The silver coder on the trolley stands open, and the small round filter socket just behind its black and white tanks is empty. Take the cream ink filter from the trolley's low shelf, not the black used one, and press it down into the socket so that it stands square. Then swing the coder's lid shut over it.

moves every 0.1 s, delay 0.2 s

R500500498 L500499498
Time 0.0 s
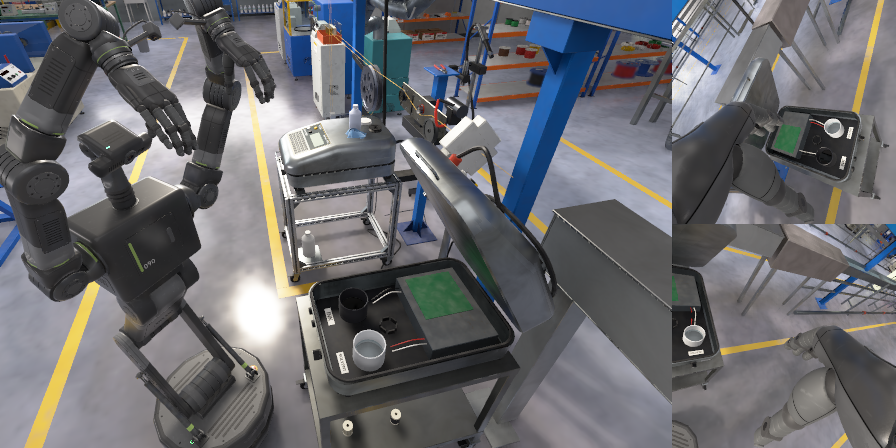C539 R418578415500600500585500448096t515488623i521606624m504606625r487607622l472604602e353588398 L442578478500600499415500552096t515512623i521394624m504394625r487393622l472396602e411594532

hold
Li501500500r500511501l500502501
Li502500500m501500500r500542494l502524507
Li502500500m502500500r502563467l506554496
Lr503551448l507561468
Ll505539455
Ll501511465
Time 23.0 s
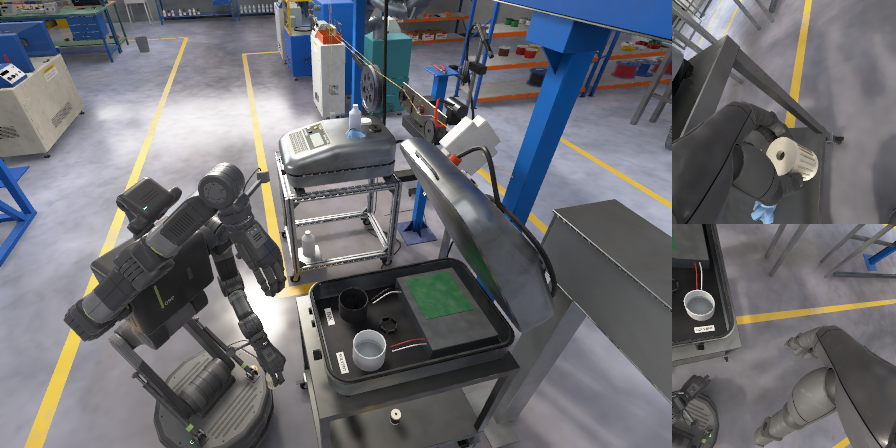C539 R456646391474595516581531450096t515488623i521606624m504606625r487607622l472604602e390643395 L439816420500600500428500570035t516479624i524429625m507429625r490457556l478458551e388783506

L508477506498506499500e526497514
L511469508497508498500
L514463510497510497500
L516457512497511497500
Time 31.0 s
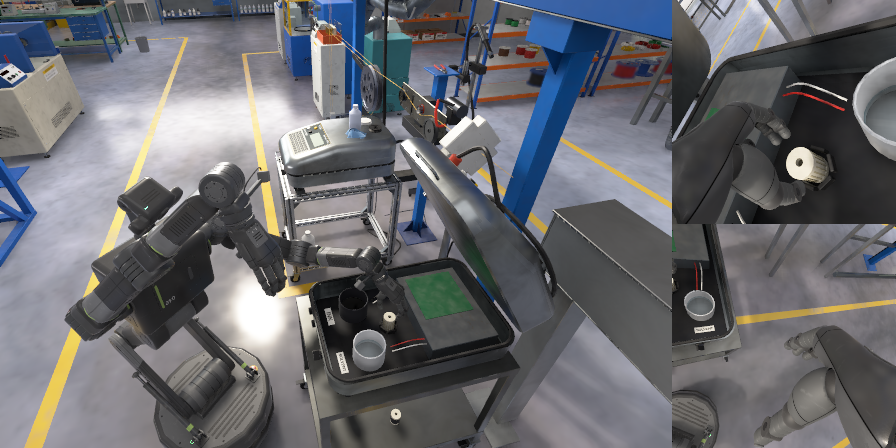C539 R456645391474595516581531450096t515488623i521606624m504606625r487607622l472604602e390643394 L546763456500600500414501551055t514488624i523419625m506419625r490459564l478461557e462740505

L492445500497497495500r500501501
L493445500497496493500
L493445500496495491500
L494445500494494489500
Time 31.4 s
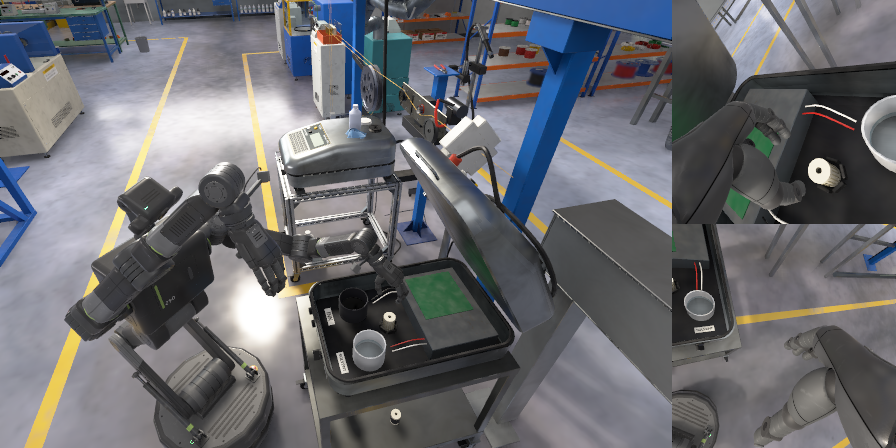C539 R456646391474595516581531450096t515488623i521606624m504606625r487607622l472604602e390643394 L544742456505600497413506549055t514488624i523419625m506419625r490460565l479461559e465735506

L495446501494494488500
L495446501494493487500
L494445501494493486500
L494446500495493486500
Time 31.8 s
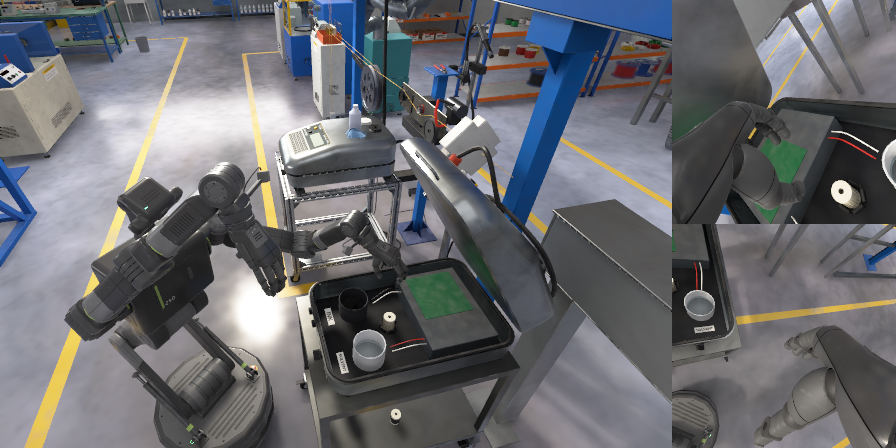C539 R456646391474595516581531450096t515488623i521606624m504606625r487607622l472604602e390643394 L543716456523597490412525540055t514488624i523419625m506419625r490460566l479461559e467729507

L495447500495493486500
L494446499495493486500
L494447500496493486500
L495446500496493485500
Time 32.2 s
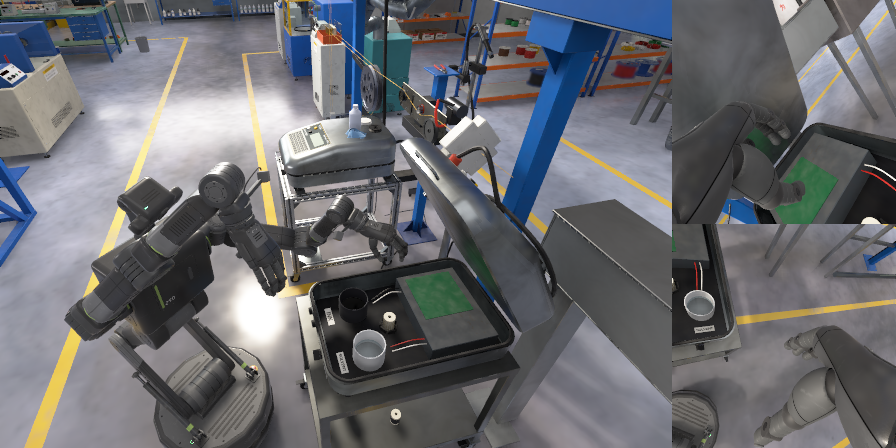C539 R456646391474595516581531450096t515488623i521606624m504606625r487607622l472604602e390643394 L542697456541590486415543529055t514488624i523419625m506419625r490460566l479461559e469725506

L495446499496493485500
L494446499497493485500
L494446499498493485500
L495446500498493485500
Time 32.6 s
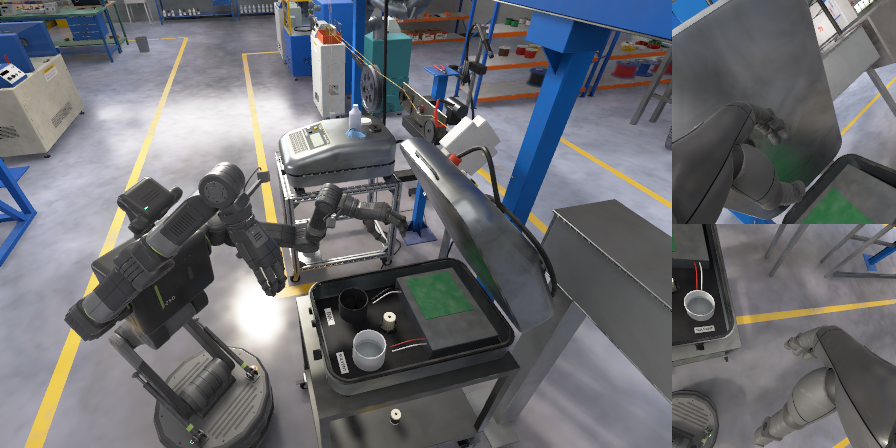C539 R456646391474595516581531450096t515488623i521606624m504606625r487607622l472604602e390643394 L541674456560579487423562518055t514488624i523419625m506419625r490460566l479461559e471717502

L495447499498493485500
L495447499498493484500
L495448499499493484500e502477491
Re500500499 L495447499499493485500e500476491
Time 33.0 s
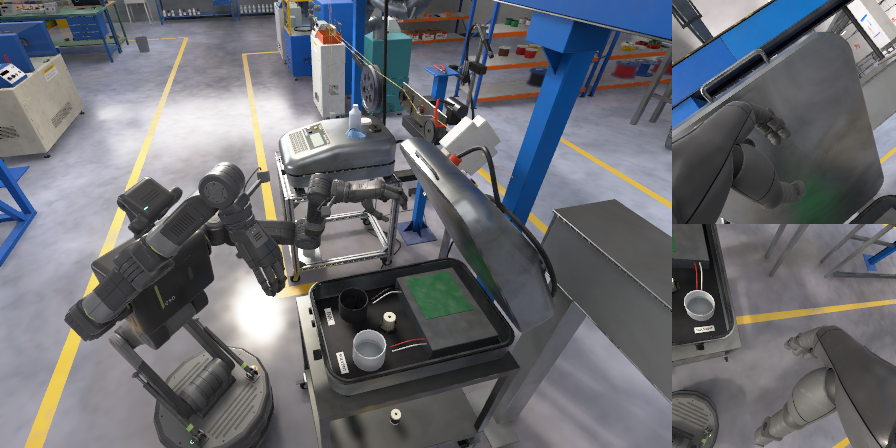C539 R456646391474595516581531450096t515488623i521606624m504606625r487607622l472604602e390643394 L540652456577564491437577508055t514488624i523419625m506419625r490460566l479461559e472708497

Re498499494 L498449500499493485500e499476490
L500450500499493484500e499477490
L505455500500493485500
L512461502501493487500
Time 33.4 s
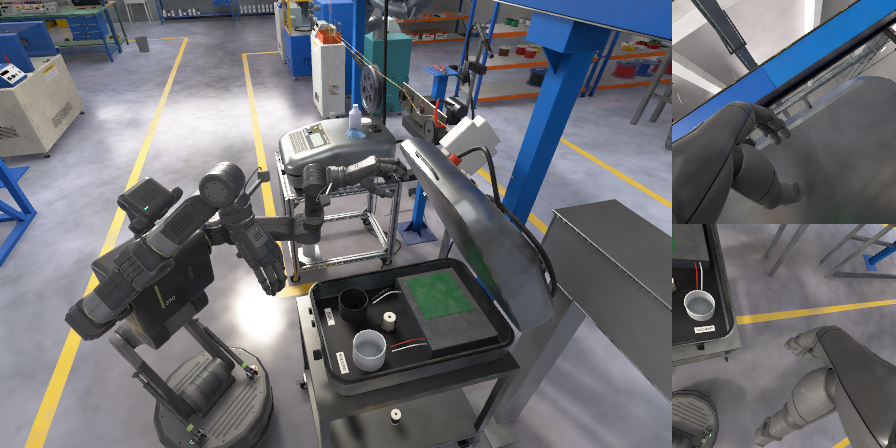C539 R456645391474595516581531450096t515488623i521606624m504606625r487607622l472604602e390643394 L540629456589546499454589501055t514488624i523419625m506419625r490460566l479461559e472698492

L517469503501495489500
L520479503501496491500
L521488503500497493500
L520495503
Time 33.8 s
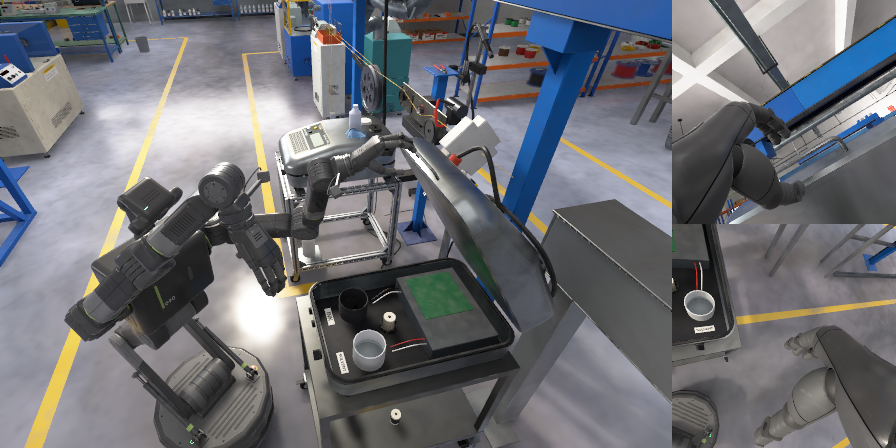C539 R456646391474595516581531450096t515488623i521606624m504606625r487607622l472604602e390643395 L545612457596528508472596499055t514488624i523419625m506419625r490460566l479461559e471689488

L518500503500500498500
L514502503
L509501502
L505500501
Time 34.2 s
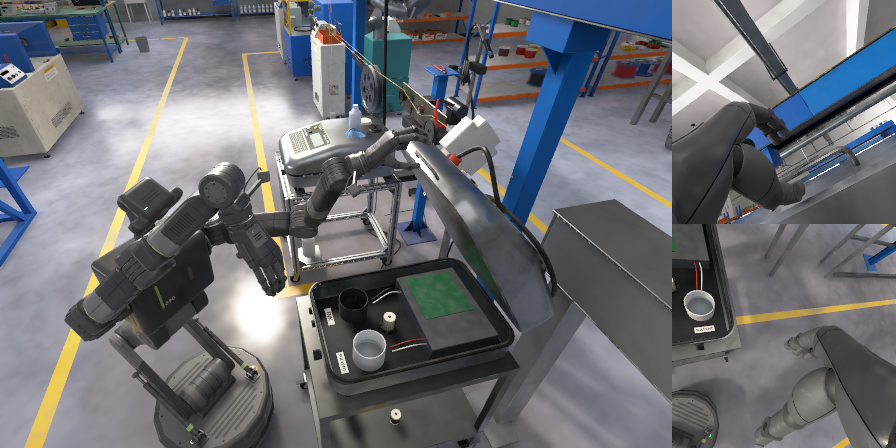C539 R456646391474595516581531450096t515488623i521606624m504606625r487607622l472604602e390643395 L554610459597523510477597498055t514488624i523419625m506419625r490460566l479461559e471687487

L502499500
hold
hold
Lt501500500
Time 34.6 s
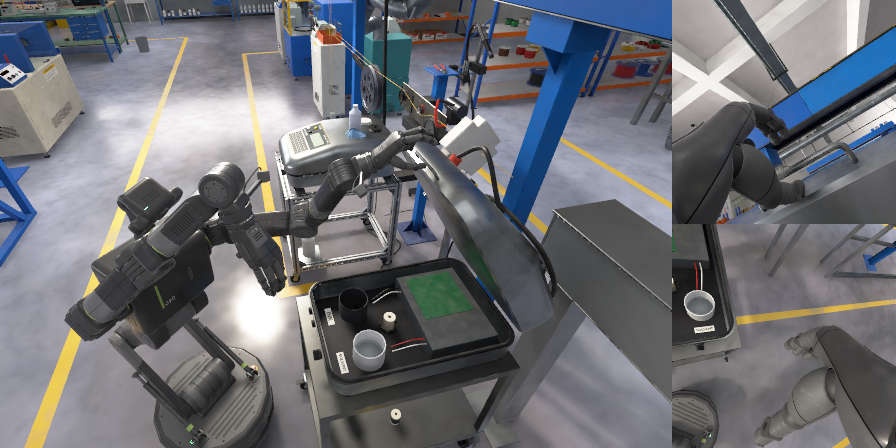C539 R456645391474595516581531450096t515488623i521606624m504606625r487607622l472604602e390643395 L557610460597522510478598498054t515488624i523419625m506419625r490460566l479461559e471687487

hold
L499500500t500495500i500505500m501505500
L498502500500499500500
L498503500t500496500i500505500m500505500
L498503500t500496500i500505500m500505500
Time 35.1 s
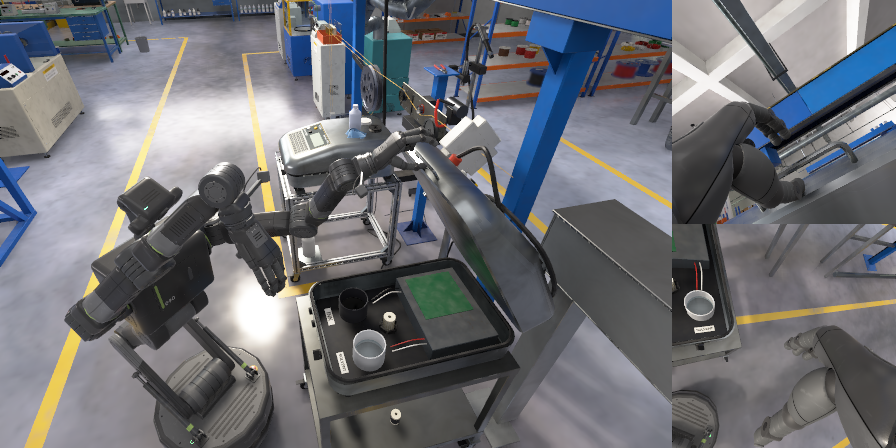C539 R456646391474595516581531450096t515488623i521606624m504606625r487607622l472604602e390643395 L558611460597522510478597498048t515485624i523421625m506421625r490460566l479461559e471687487

L498503500t500497500i500505500m500505500
L499504500t500497500i500504500m500505500
L499504500t500498500i500504500m500505500
L499504500t500499501i500504500m500505500
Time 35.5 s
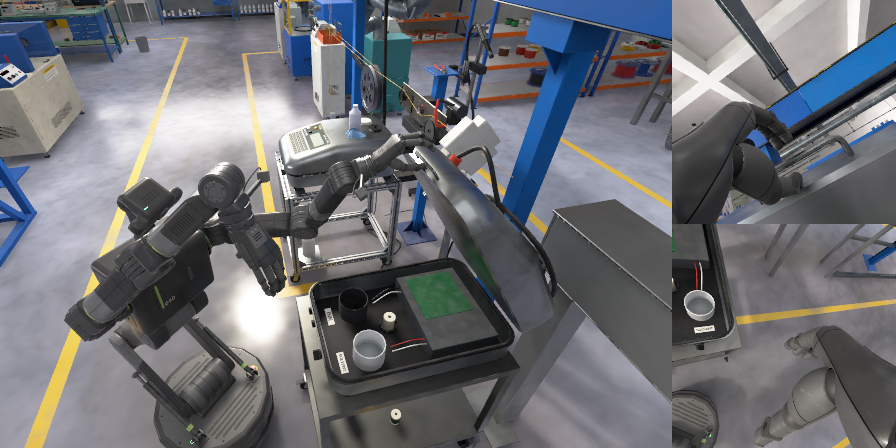C539 R456646391474595516581531450096t515488623i521606624m504606625r487607622l472604602e390643395 L557613460597522511478597498035t515478624i523427625m506428625r490460566l479461559e471688488

L500503500t499499501i500504500m500505500
L500502500t499499501i500504500m500505500
L499503500t499499501i500504500m500505500
L497503499t499498501i500504500m500505500
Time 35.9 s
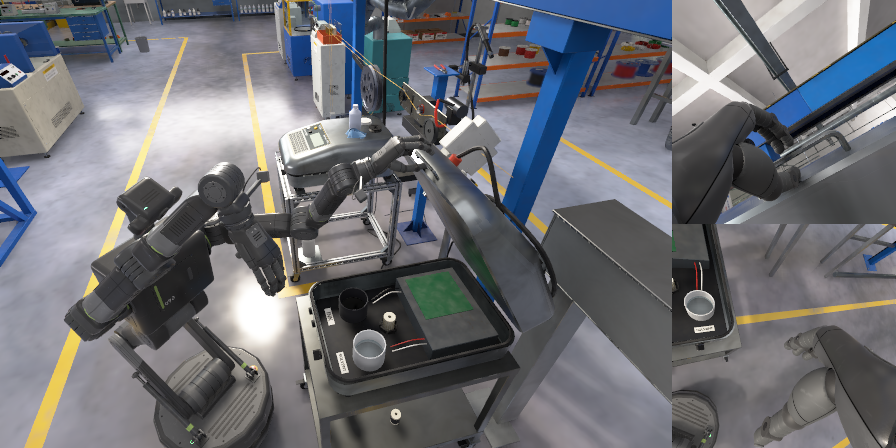C539 R456646391474595516581531450096t515488623i521606624m504606625r487607622l472604602e390644395 L557614460597522511478597498024t516472624i523432625m506434625r490460566l479461559e471690488

L492505498t499498501i500504500m500505500
L486507497t500499501i500504500m500505500
L479511495499500500500t500498500i500505500m500505500
L472516493t500498500i500501499m500501499e502520508
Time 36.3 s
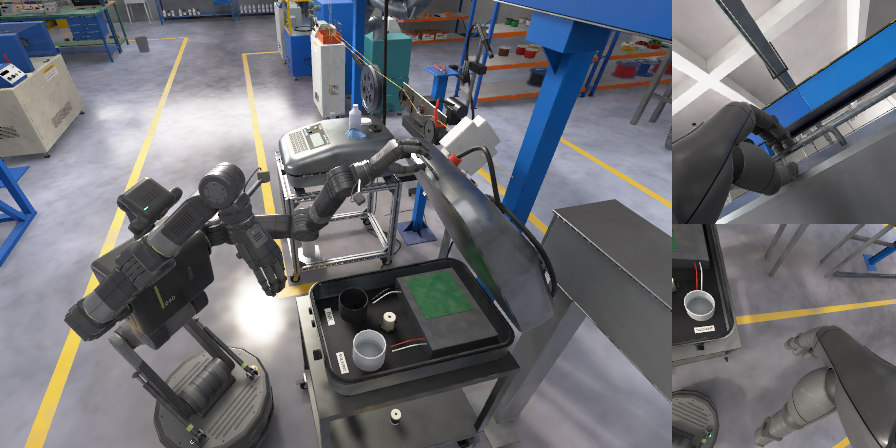C539 R456646391474595516581531450096t515488623i521606624m504606625r487607622l472604602e390644395 L556616459597522511478597498012t515465624i523437625m506440625r490460566l479461559e472692489

L464522490500500501500t500497501i500503499
L460527489
L457531488t499497500
L456534488500500501500t499497500
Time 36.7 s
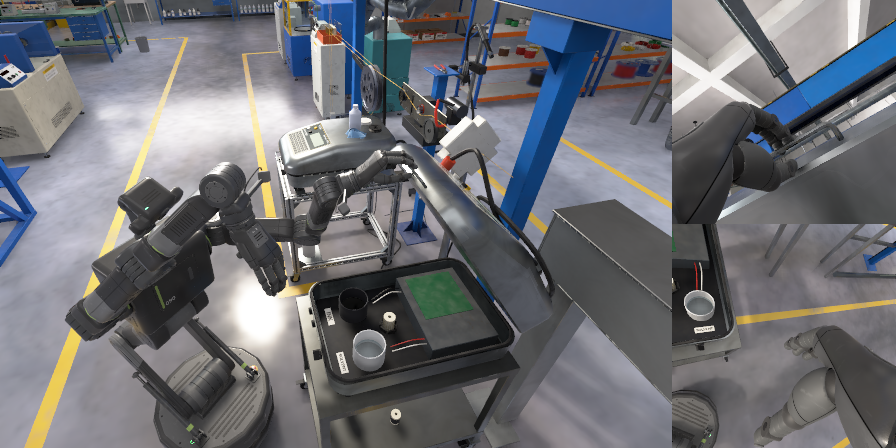C539 R456645391474595516581531450096t515488623i521606624m504606625r487607622l472604602e390643395 L545624457597523511477597497013t516462624i524432627m507435627r490460566l479461559e473700492

L456537488500500502500t501486494i498513496m499512495r500500499l500500499
L457539488t504472486i497520493m498519491r500500497l500500497e496528505
L459540488t506466478i496525491m498524488
L460540489500500501500t504474483m499517491r500500497
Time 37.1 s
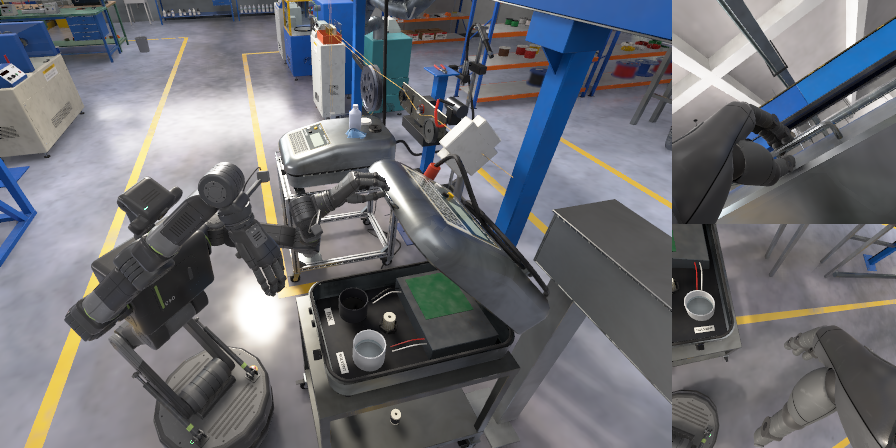C539 R456645391474595516581531450096t515488623i521606624m504606625r487607622l472604602e390643395 L528638453596524511476597497001t516452622i524435626m506438626r490460565l479461559e472713493

L459540489t503478486r500500497l501499498
L459541489501500501500t503478485l501499498
L460543489501500501500r500500497l501499498e491528502
Re500500499 L462543490500500501500r500500497l500500498e490527502
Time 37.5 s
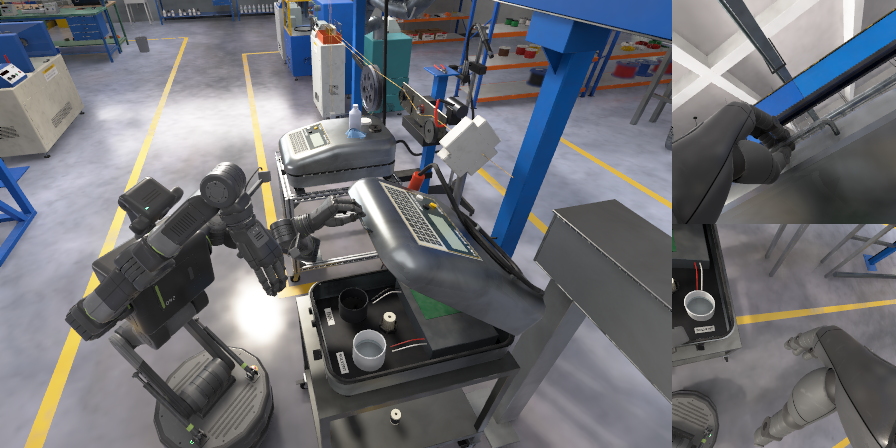C539 R457646391474595516581531450096t515488623i521606624m504606625r487607622l472604602e390643394 L513656449596525511475597496000t517445618i523440624m505448622r490460561l479460556e469725495

L465544491m501510495l500500498e488528502
Re499500496 L466546490500501501500i497518493r500499498l500500498e485530502
L468547491l500499498e484531503
Re499499496 L470548490t502478486i497519493r499499499e477537500
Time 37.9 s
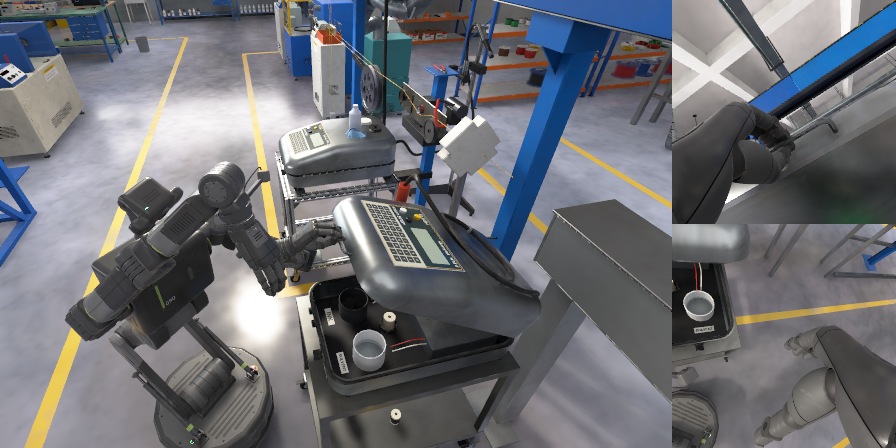C539 R456645391474595516581531450096t515488623i521606624m504606625r487607622l472604602e390643395 L500675446596527511473596496000t518445618i523440624m507448621r491460558l479460553e465736496

L472550490500500501500i498519492m497511494r499499499e471542500
L473551491l500499499e468540504
L476551492r500499499e463541507
Re499500497 L478552493500500501500r500499499
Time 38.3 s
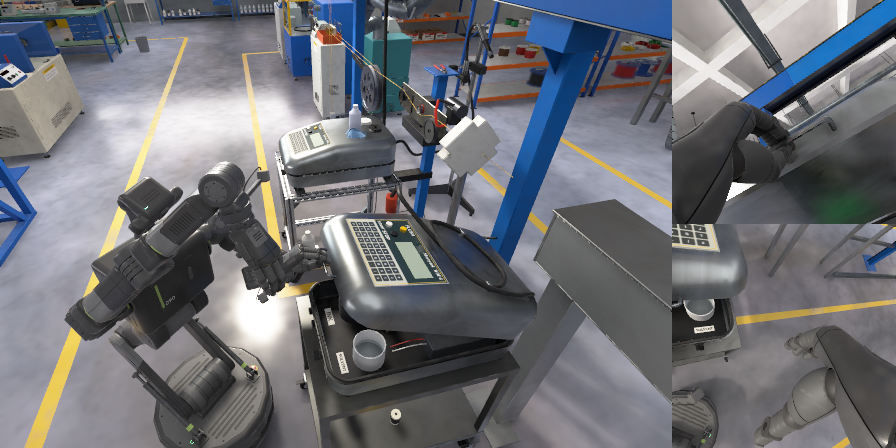C539 R456645391474595516581531450096t515488623i521606624m504606625r487607622l472604602e390643394 L489696443595528511472596496000t518444618i524440625m507449622r490459557l478459551e456751497

L479553493r500498499
L481553494
L483555494501501501500
L486554495i496519493e478513516
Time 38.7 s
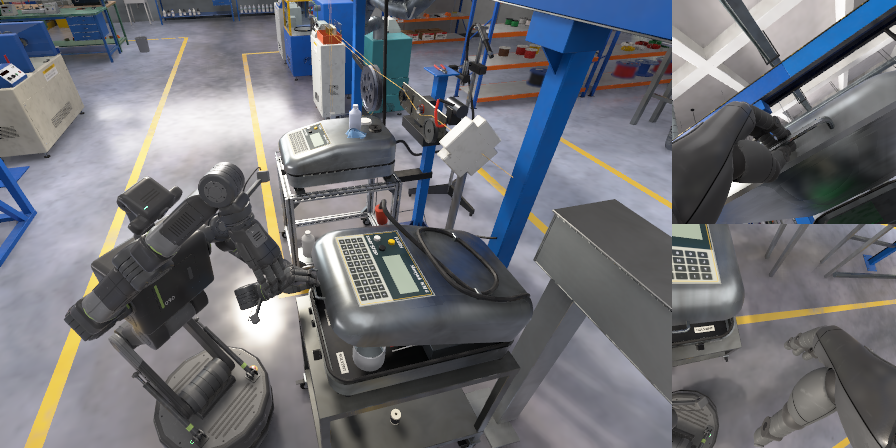C539 R456646391474595516581531450096t515488623i521606624m504606625r487607622l472604602e390643394 L481718441595529511471596496000t517444618i524440624m505450621r490457556l478458551e442765501

Re499500499 L488553495500500501500i496519492e481510514
L490552496500500501500e475513511
Re498498495 L491547496t503479486i496519492m500508496e471514509
L493542497
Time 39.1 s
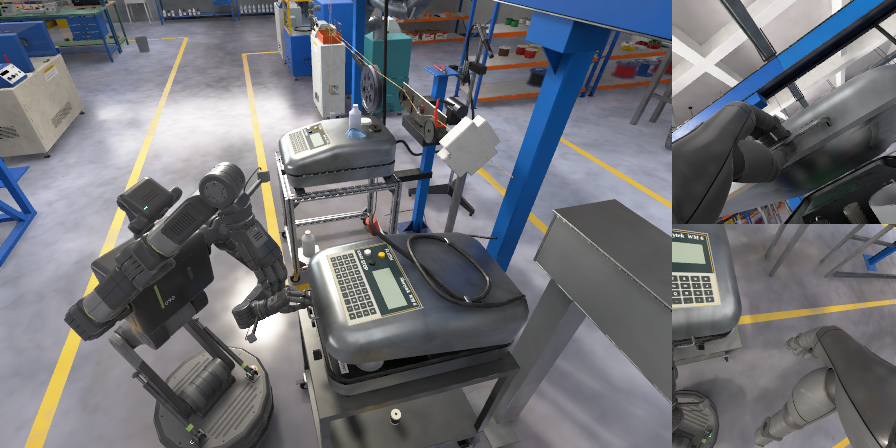C539 R456646391474595516581531450096t515488623i521606624m504606625r487607622l472604602e390644395 L476740440595530510470595496000t517443618i525441625m505451621r490457556l478458551e432771509

L495535497i495519492
L496530497t502478485i494520491
L497525498m498507497
L498522498500500501500m498506497
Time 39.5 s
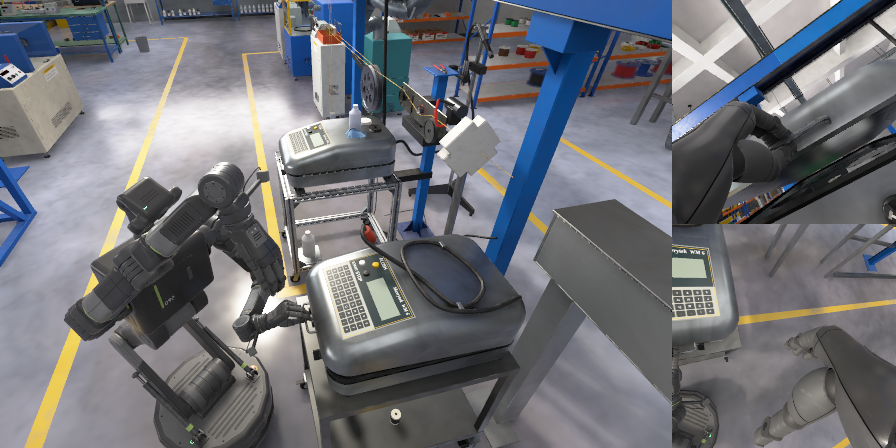C539 R456646391474595516581531450096t515488623i521606624m504606625r487607622l472604602e390643394 L474757439595531510469595496000t519444618i524440625m507452621r490457556l478458551e423775512

L499520499i499521491m499507496
L499517500
L499513500
L499508499m499506497
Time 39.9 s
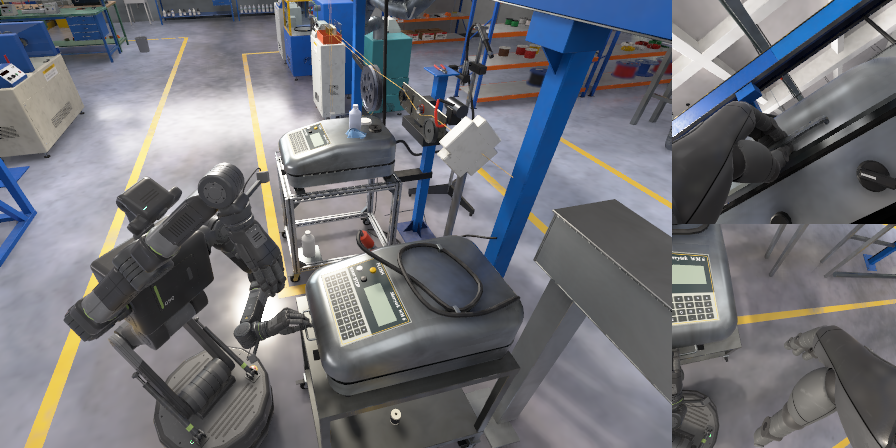C539 R456646391474595516581531450096t515488623i521606624m504606625r487607622l472604602e390643394 L473767439594532510468595496000t517444618i521440625m505453620r490457556l478458551e420776512

L499507498501500501500
Lt503480486m499510495
L499506499
hold
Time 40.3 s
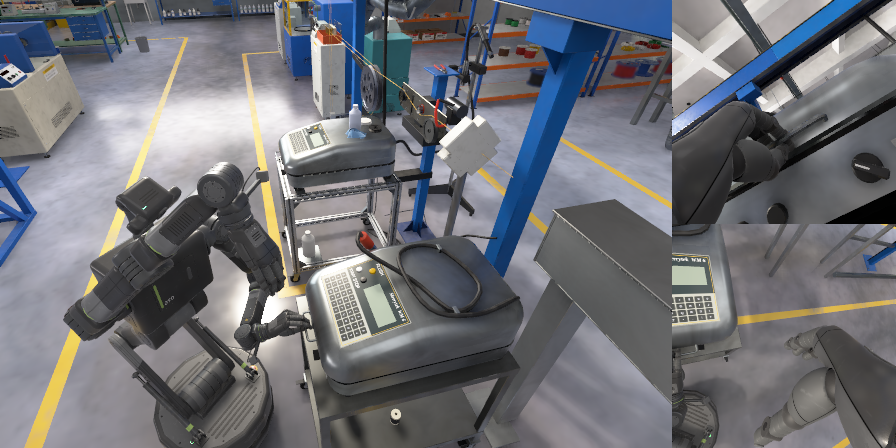C539 R456646391474595516581531450096t515488623i521606624m504606625r487607622l472604602e390643395 L473768439594531510469595496000t516441617i522438625m504450621r490457556l478458551e419776512

hold
L499501498t501486490i498518493m498507495r500501501l500501501
L499498498t498510503i499503499m499493501r500502503l501502502
L499494498t497535508i501484501m501475504r500501505l501501505e505499499
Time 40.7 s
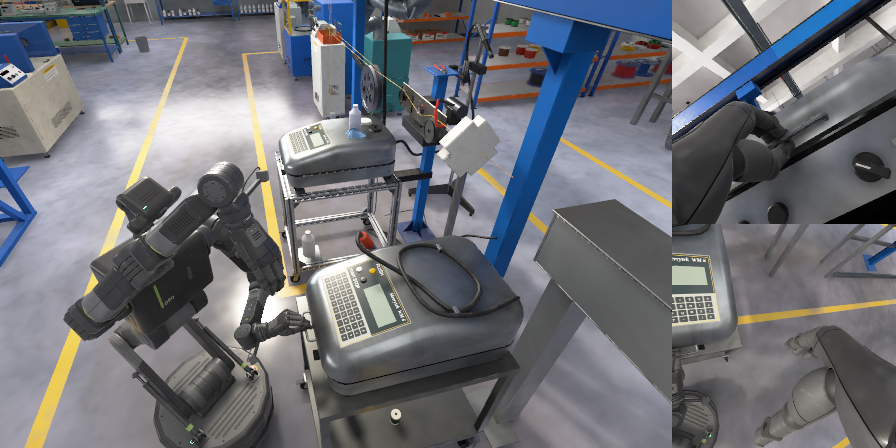C539 R456646392474595516581531450096t515488623i521606624m504606625r487607622l472604602e390643395 L473768439594532510468595495000t518441617i523438625m507450622r490457556l478458551e419776513

L499491498t497550507i501480501m500467505r500502506l500502505
Re498499496 L500488499t497542505i501477500m500471503r500501504l500501504
L501489500i500479499m499481501r500500502
Li499485498m499486501r500500502l500500502
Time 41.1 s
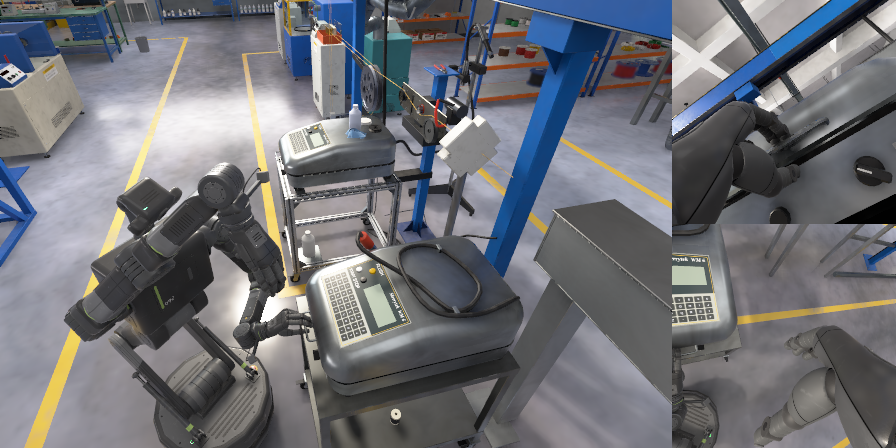C539 R456646391474595516581531450096t515488623i521606624m504606625r487607622l472604602e390644395 L472766439594532510468595496037t515478625i524425626m507428624r490459562l478460556e420776512

L502497501i499498500m500490501r500500502
L499498500i500505501m500492501r500500502l500500502
L496497500i500507501r500500502
L491495499m500500501l501500501
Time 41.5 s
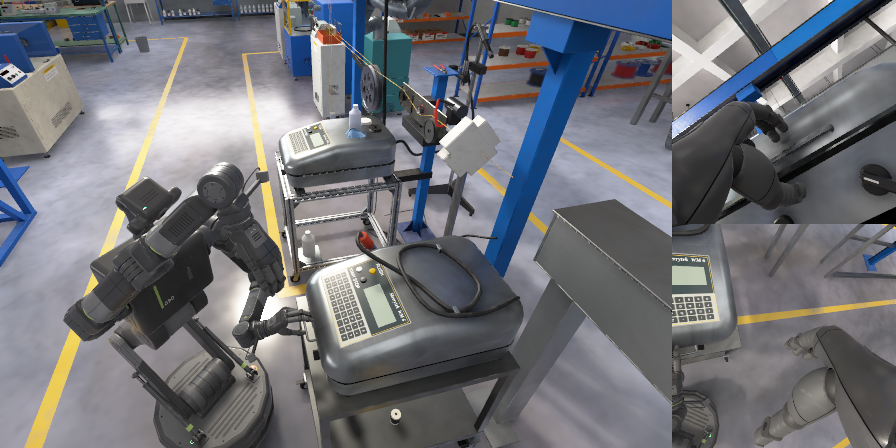C539 R456646391474595516581531450096t515488623i521606624m504606625r487607622l472604602e390643395 L472764439594532510468595496064t515491624i524410625m506414624r490459564l478461558e421776512

L484493498m500505500r500501501
L477492497m500506500e481508496
L472490497e474510495
L468488497
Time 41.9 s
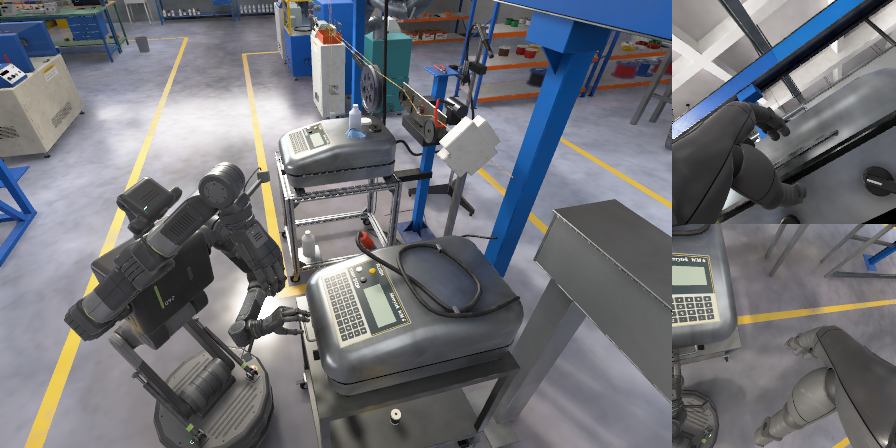C539 R456646391474595516581531450096t515488623i521606624m504606625r487607622l472604602e390643395 L468763438594532510468595496062t515491624i524415625m506413625r490460566l479461559e419777512

L466487496
L468488496e476507493
Re498498495 L472490497e471506494
L480493498e478504496
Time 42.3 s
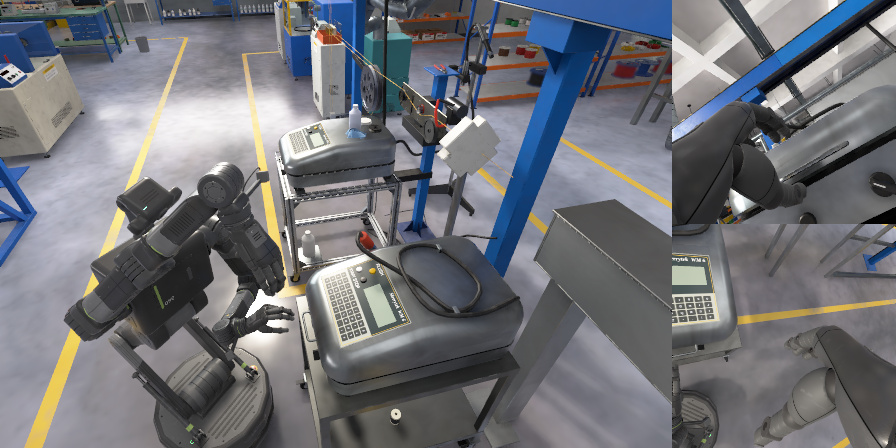C539 R456646391474595516581531450096t515488623i521606624m504606625r487607622l472604602e390644395 L455758437594532510468595496060t515491624i524416625m506415625r490460566l479461559e409780509

L486495498
hold
L498499500
hold
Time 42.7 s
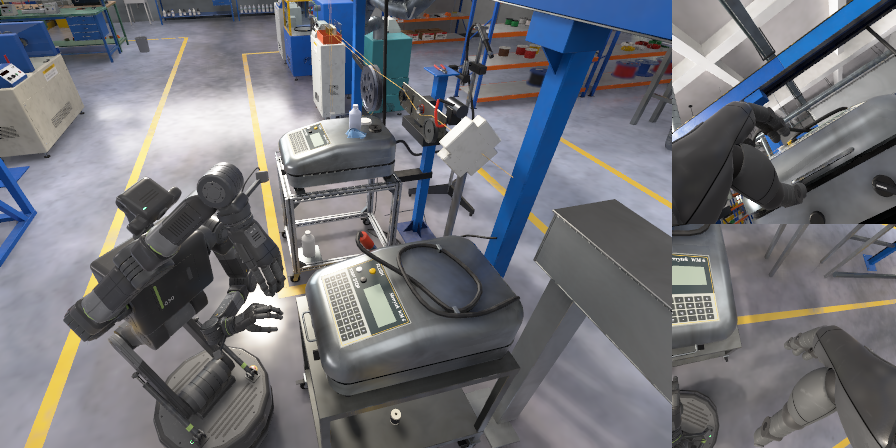C539 R456646391474595516581531450096t515488623i521606624m504606625r487607622l472604602e390644395 L447755436594532510468595496060t515491624i524416625m506415625r490460566l479461559e401782507

hold
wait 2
L500500499
hold
hold
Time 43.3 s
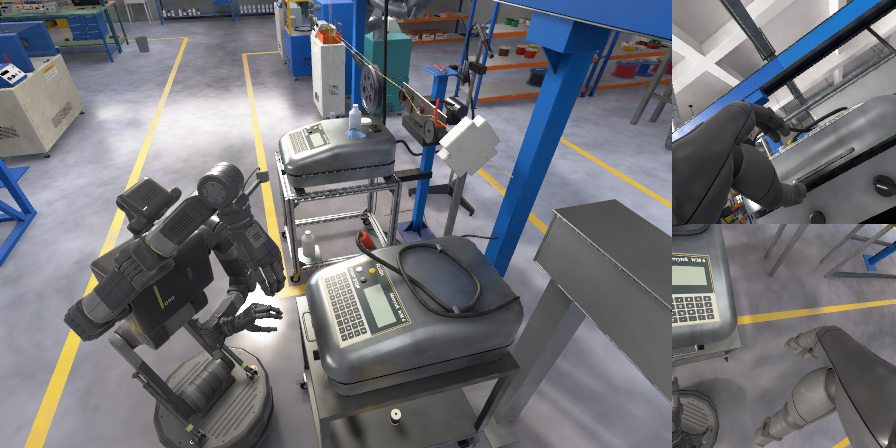C539 R456646391474595516581531450096t515488623i521606624m504606625r487607622l472604602e390644395 L447756436594532510468595496060t515491624i524416625m506415625r490460566l479461559e400782507

hold
hold
hold
hold
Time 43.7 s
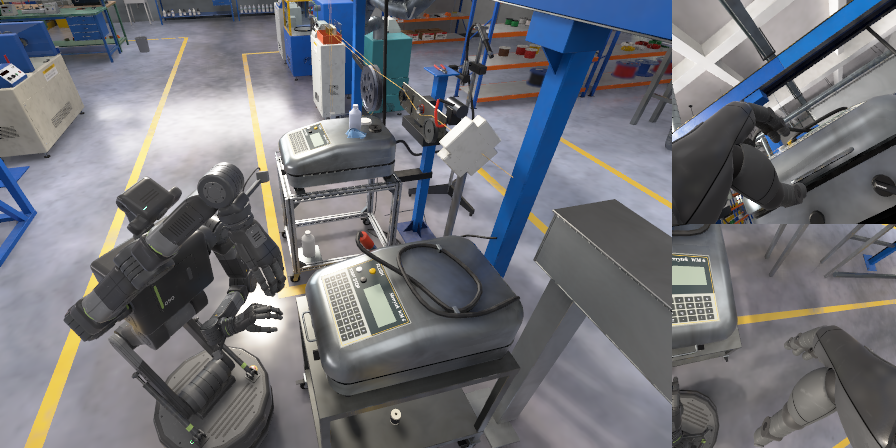C539 R456646391474595516581531450096t515488623i521606624m504606625r487607622l472604602e390644395 L447756436594532510468595496060t515491624i524416625m506415625r490460566l479461559e400782507

hold
hold
hold
hold
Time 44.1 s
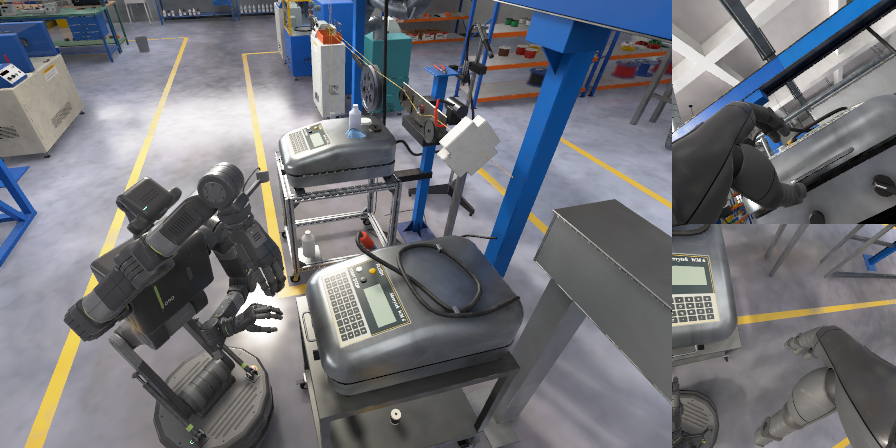C539 R456646391474595516581531450096t515488623i521606624m504606625r487607622l472604602e390644395 L447756436594532510468595496060t515491624i524416625m506415625r490460566l479461559e400782507

done
